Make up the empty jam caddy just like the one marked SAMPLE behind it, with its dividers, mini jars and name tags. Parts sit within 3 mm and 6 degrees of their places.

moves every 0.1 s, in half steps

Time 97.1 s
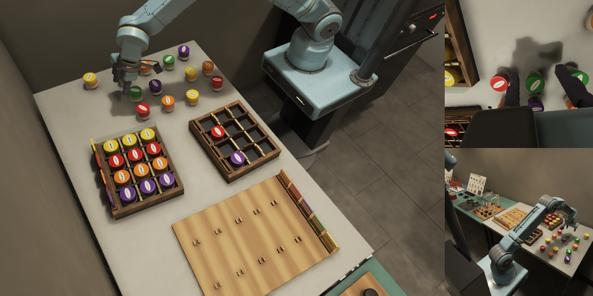C557 R438700426475595481444502583055e519609458

R395510561502522501500
R400510558502520501500
R413510550502514501500
R426510542502508501500
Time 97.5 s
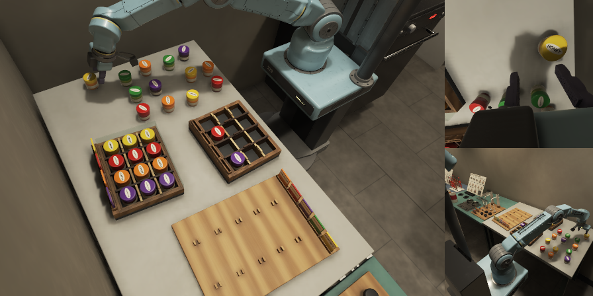C557 R419702437473595486455501589055e508627461

R442508531
R460508520499502502500
R478506513
R490504507
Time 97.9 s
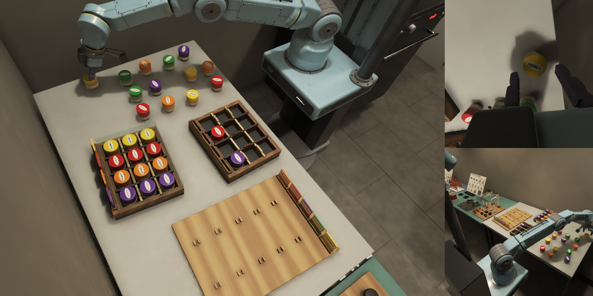C557 R410703442473595486456500590055e503641464

hold
R498500499
hold
hold
hold
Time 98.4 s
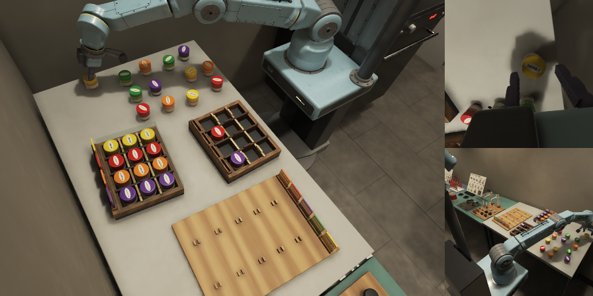C557 R409704442472595486456500590055e503642464

R498512499
R497524498502500501500
R498530499
R500524500
